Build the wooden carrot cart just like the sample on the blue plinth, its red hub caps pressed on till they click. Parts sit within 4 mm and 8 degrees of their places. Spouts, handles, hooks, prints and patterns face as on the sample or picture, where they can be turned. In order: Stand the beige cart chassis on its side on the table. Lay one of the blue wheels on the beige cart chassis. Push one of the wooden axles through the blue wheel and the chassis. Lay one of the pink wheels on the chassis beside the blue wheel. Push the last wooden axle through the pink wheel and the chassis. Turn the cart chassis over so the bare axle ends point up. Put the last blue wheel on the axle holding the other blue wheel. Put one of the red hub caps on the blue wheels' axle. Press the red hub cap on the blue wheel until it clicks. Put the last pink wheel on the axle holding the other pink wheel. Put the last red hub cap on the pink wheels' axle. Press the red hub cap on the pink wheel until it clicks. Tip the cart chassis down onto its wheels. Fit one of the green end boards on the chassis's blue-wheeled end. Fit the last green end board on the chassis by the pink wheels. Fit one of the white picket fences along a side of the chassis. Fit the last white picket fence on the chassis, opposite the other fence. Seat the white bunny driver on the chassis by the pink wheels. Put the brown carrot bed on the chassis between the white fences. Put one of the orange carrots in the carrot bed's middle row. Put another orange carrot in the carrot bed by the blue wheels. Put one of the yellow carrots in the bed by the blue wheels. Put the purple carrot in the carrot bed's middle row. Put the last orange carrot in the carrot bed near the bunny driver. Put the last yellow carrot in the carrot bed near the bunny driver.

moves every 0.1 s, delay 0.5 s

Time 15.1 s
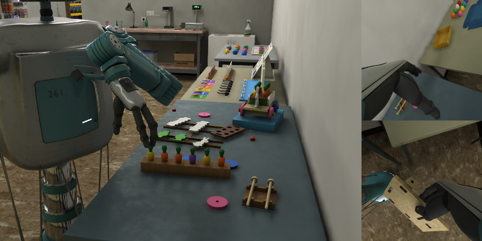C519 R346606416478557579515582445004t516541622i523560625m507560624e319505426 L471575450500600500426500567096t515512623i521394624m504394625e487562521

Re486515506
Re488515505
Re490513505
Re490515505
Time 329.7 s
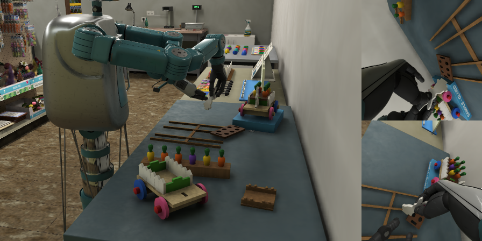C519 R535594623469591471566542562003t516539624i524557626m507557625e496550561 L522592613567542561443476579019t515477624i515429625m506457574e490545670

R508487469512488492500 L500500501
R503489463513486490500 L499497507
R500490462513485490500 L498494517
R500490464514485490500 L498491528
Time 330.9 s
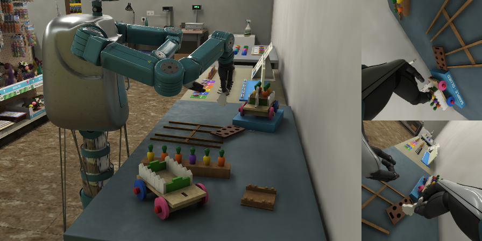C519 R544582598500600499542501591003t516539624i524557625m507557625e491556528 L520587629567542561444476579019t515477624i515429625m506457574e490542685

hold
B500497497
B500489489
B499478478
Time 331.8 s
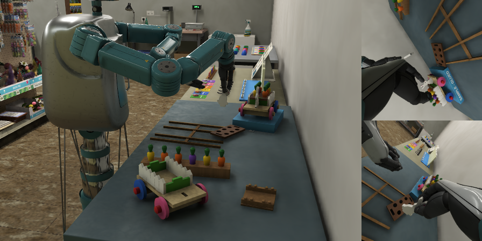C519 R544581589500600499543501590003t516539624i524557626m507557625e487555518 L521585627569543559446476581019t515477624i515429625m506457574e491539685

B496435435
B495435435
B496437437
B496442441
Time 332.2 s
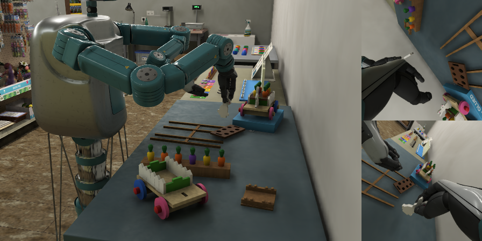C519 R538581546500600499557501582003t516539624i524557626m507557625e472555486 L521585588577542548459476588019t515477624i515429625m506457574e501539650

R500500501 B497448447
B497456455
B498465464
B499475475
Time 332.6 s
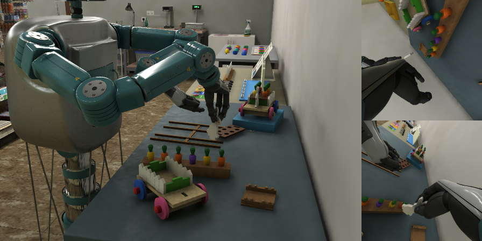C519 R521582492500600500572500570003t516539624i524557626m507557625e444555447 L513585537585542532477476594019t515477624i515429625m506457574e505539602

B500486486
hold
hold
hold
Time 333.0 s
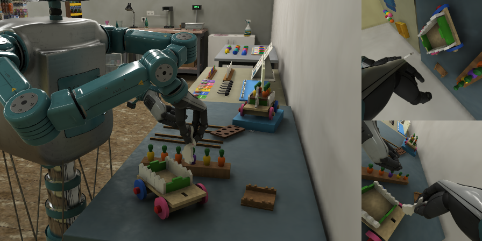C519 R502582457500600500581500559003t516539624i524557626m507557625e420555423 L500585502589542519490476597019t515477624i515429625m506457574e502539568

hold
hold
Ri499493497m499494498
hold
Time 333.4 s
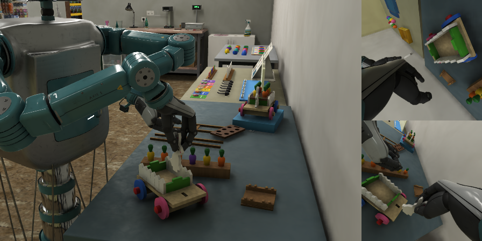C519 R499582451500600500582500557003t516539624i524557626m507557625e415555419 L498585496589542517493476597019t515477624i515429625m506457574e501539562

hold
hold
R503510505 L497502499498497504500t500496500i500504500
R506522511501500499500 L495505499495494510500i500503499
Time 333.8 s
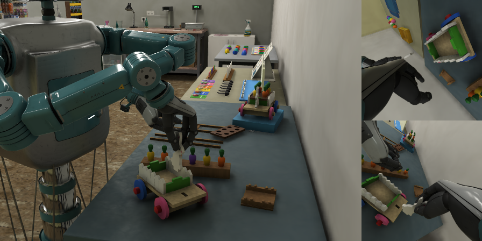C519 R499582451500600500582500557003t516539624i524557625m507557625e416555419 L498585497589542517493476597019t515477624i515429625m506457574e501539562

R508534517501499498500 L492508499491491515500t500498500i500501500
R510539520501499497500 L491509499489489518500t500498500i500502500
R508536516 L490510499489488519500t501493498i501507499m500500498
R504527509 L490510499489488520500t501500500i500499500m500499500
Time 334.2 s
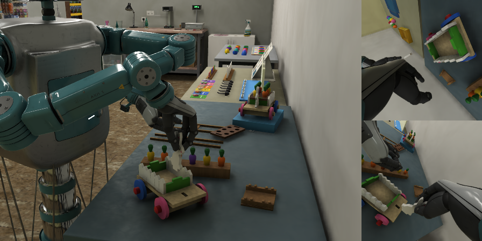C519 R499582451500600500582500557003t516539624i524557625m507557626e415555419 L498585497589543517493476597019t515477624i515429625m506457574e501539562

R502516503 L490510499488488520500t500495499i500504499m500499500
R501509501 L490510499488489519500t499503501i499498501m500500501e499515512
L490511500489489519500t500498500i500503500e499515513
L491511500489488520500t500503501i500498501e498517515
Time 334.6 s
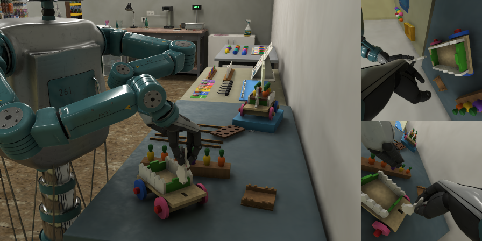C519 R503596459502600501582498558003t516539624i524557625m507557626e416562423 L494589496574564521483487598014t515473624i516432625m506457574e501544564

L491512500489488520500e497519517
L491512500489488520500e496519518
L490513501488488520500i499500500e495520519
L491514501489489519500
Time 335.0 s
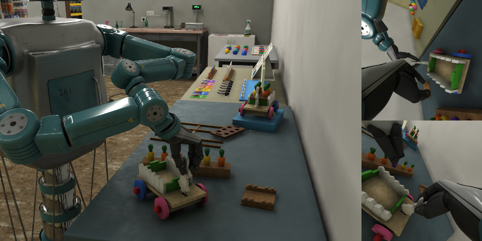C519 R504603460502600501582497558003t516539624i524557625m507557626e416566425 L488595496546587519467497594010t515471624i516434625m506457574e501553569

R500500500 L493517500492492514500
L496518500495494509500
L498515500497497504500
L499509500
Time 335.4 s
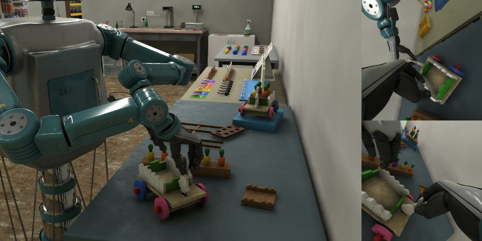C519 R504602460502600501582497558003t516539624i524557625m507557626e416566425 L483600495519598510453500588013t515473625i516433626m506457574e499559575

hold
hold
hold
hold
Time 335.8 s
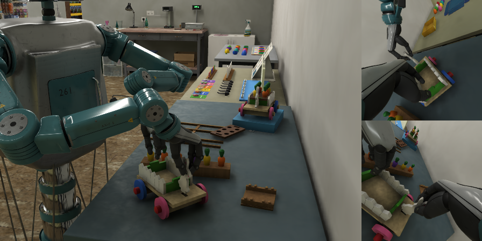C519 R504603460502600501582497558003t516539624i524557625m507557626e416566425 L480607495500600501443500582013t515473625i515433626m506457574e497567581

hold
L500500500
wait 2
R500502501500500499500
R499504501499500499500
R499506501499500499500
R500506500
hold
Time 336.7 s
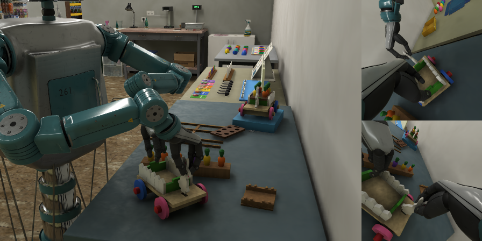C519 R504603460502600501582497558003t516539624i524557625m507557626e416566425 L480608495500600500443500582013t515473625i515433626m506457574e496568582

R500502500
hold
hold
hold
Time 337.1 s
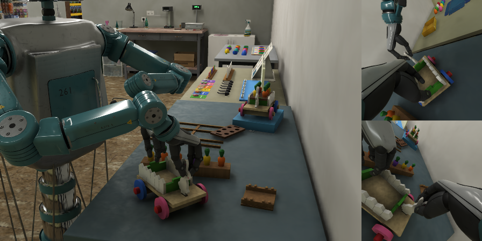C519 R503604461504600500582497558003t516539624i524557625m507557626e416567425 L480608495500600500443500582013t515473625i515433626m506457574e496568582

hold
hold
R500499500
R500497500
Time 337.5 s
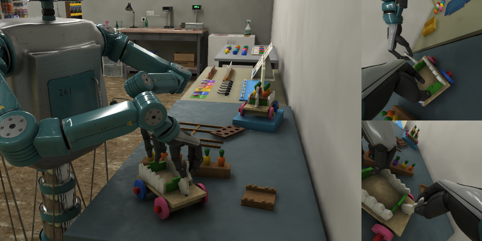C519 R504605460504600500582496558003t516539624i524557625m507557626e416567425 L480608495500600500443500582013t515473625i515433626m506457574e496568582

R500496500
R500495499
hold
hold
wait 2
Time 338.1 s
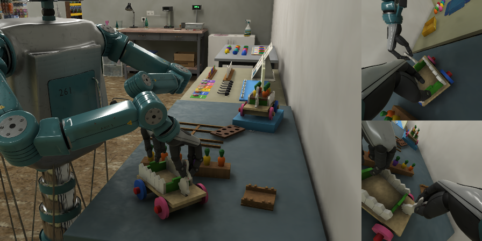C519 R504604460504600500582497558003t516539624i524557625m507557626e416567425 L480608495500600500443500582013t515473625i515433626m506457574e496568582

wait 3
R500502501
R500504501499501499500
R500505501
R499505501
hold
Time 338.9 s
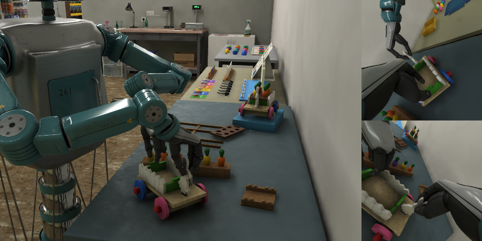C519 R504603460504600500582497558003t516539624i524557625m507557626e416567425 L480608495500600500443500582013t515473625i515433626m506457574e496568582

R500501500
hold
hold
hold
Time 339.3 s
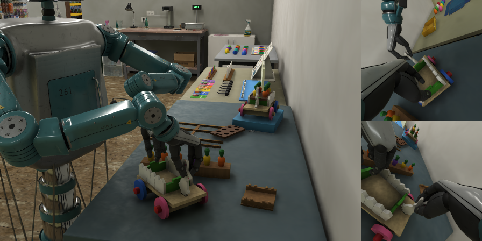C519 R504605461505600499582496557003t516539624i524557625m507557626e415568425 L480608495500600500443500582013t515473625i515433626m506457574e496568582

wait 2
Rt501506498i499497499m500497498 L500504500
R500501500t500499500i500499500m500499500 L500508501
R499503501500500501500i500501500m500501500 L500513501500501500500
R499507502500500502500t500499500i500502500m500502500 L500515500
R498511503500501502500t500499500i500503500m500503500 L501512500
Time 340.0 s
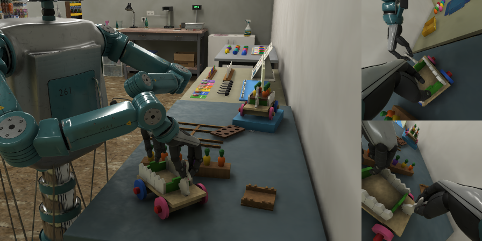C519 R504605460505600499582496557003t516539624i524557625m507557626e415568425 L480608495500600500443500582013t515473625i515433626m506457574e496568582

R498512503500501502500t500498500i500503500m500503500 L501508500t500496500i500504500
R498509503500500502500t500494500i500505500m500505500 Lt500494500i501506500
R499506502t500494500i500503500 Lt500494500i501506500
Ri500502500 L500500500t500495500i501506500
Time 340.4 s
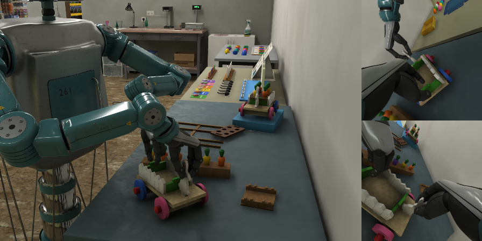C519 R503606461504600499582497557006t516537625i524558625m507558626e415568425 L480612495500600500444500583013t515473625i515433626m506457574e495569583

Lt500495500i500506500
Rt500504500i500498500m500497500 Lt499495500i500506500
Rt500506500i500496500m500494500 Lt500495500i501506500
Rt500506500i500496500 Lt500496498i501505498
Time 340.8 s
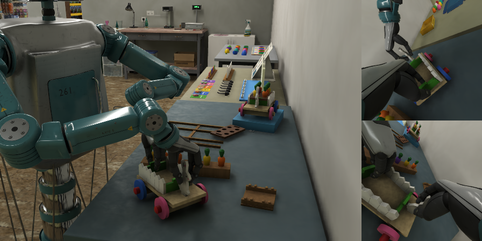C519 R502610462501600499583500556016t516532625i524563625m507563625e416569427 L480615495500600500444500583005t515468625i516438626m506457574e494571584

Rt500505500i500495500m500494500 Lt501487495i502514494m500500498
Rt500505500i500495500m500494500 Lt503479491i504521490m500500497
Rt500503500i500495500m500499500 Lt503476490i504522489m500500497
Ri499499500m499498499 Lm500500497
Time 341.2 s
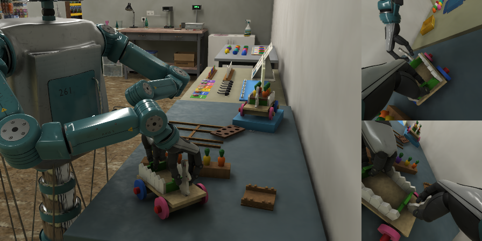C519 R502610462501600499582500557015t516532625i524562625m507562626e415569427 L480615495500600500444500583000t515464625i516443626m506457574e494571584

Rt501511496i498496498m499494497 Lm500500497
Rt502520492i498492496m499490495 Li503522490m500500497
Rt502525489i498489495m499487493 Lm500500497
Rt502523490m499488494
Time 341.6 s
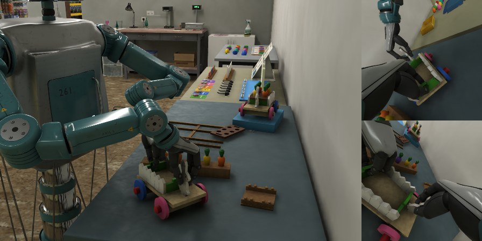C519 R502610462501600499582500557005t516536625i524557626m507556626e415569427 L480615495500600500444500583000t515462624i516445625m506457572e494571584

Li503523489m500500497
hold
hold
Lm500499498
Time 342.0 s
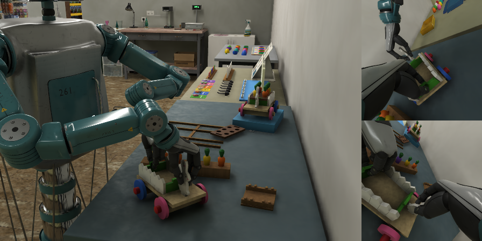C519 R502610462501600499582500557002t516539624i524556625m507556625e415569427 L480615495500600500444500583000t516462624i517445626m506456567e494571584

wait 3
Rt503530486i497486494m498484492 Lt504471486i505530484
Rt503531484i497485494m498483491 Lt504469485i505531483
R500501500t504532484
R500504500 Lt505469484
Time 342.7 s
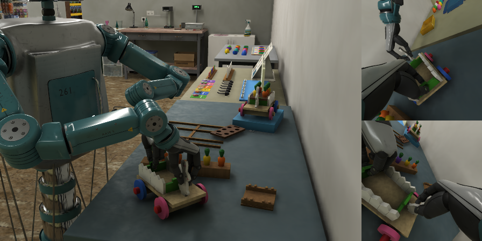C519 R502610462501600499582500557002t516539624i524556625m507556626e415569427 L480615495500600500444500583000t516462624i517445626m506455563e494571584

R500507500501499501500
R500509500 L500500500
R500511499500499501500
R499512500
R499510500500499501500
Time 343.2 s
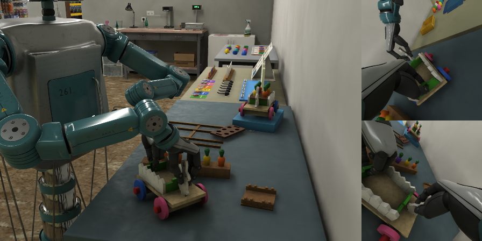C519 R503610462501600499582499557002t517539624i525556625m509555625e415570427 L480615495500600500444500583000t516462624i517446625m506455563e494571584

R498511500
hold
Li506532482
hold
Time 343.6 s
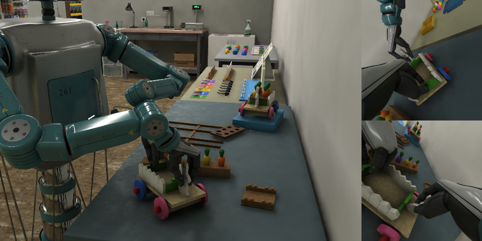C519 R503612462501600500582499557001t517539624i525556625m509555625e416570427 L480615495500600500444500583000t516461624i517445626m506455563e494571584

hold
hold
hold
hold
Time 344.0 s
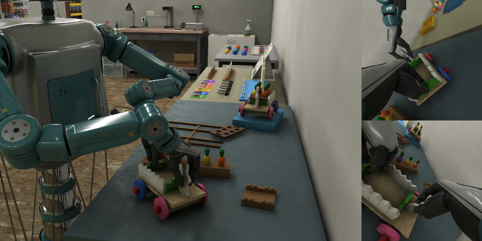C519 R503612462501600500581499558001t517539624i525556625m509555625e416570428 L480615495500600500444500583000t516461624i517445626m506455563e494571584

hold
hold
hold
L502500500
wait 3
R499506499500500501500t501517493i498493497m497492496 Lt503484494i503517493
R500501499500500500500t500499500i500499500m500499500 Lt500499500i500501500
Ri500501500m501501500 Lt499501500i499499500
R500500500t500499500i500502500m501502500 L500499499t499501500i499499500
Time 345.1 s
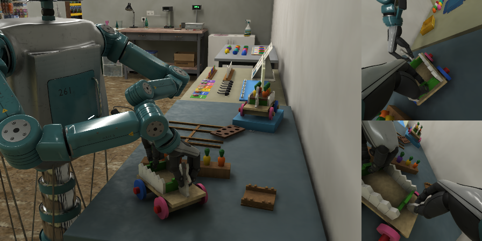C519 R503612462501600500581499558001t517539624i525556625m509555625e416570428 L480615495500600500444500583000t516461624i517445626m506455563e494571584

R499495500t500499500i500502500 L500494500t500501499i500499499
R500488500t500498500i500503500m500502500 L500487500t500502499i499498499
R500480500500500501500t499493499i500508500m499509499 L500477500t500509500i498491499m500500502e506487496
R500474500t499489500i499512500m499512500 L501471502t500505501i499496500e508484497
